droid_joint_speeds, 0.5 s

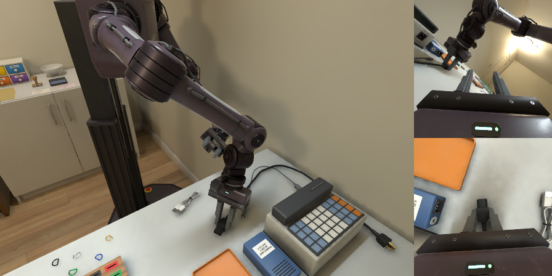R joints 81 58 -123 85 -68 -13 61, 376 -464 18, -19 -33 -93, -86 51 0, 25. L joints 28 2 -74 49 -29 61 -126, 338 -224 108, -15 -93 32, -67 34 66, 44. Torso joints 790. Camera 351 -916 617, -3 83 -55, 100 2 -2

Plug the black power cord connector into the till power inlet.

[0.18, 0.12, 0.03, 0.17, -0.18, 0.06, 0.01, 1.00, 0.00, 0.00, 0.00, 0.00, 0.00, 0.00, 0.00, 0.60, 0.001]
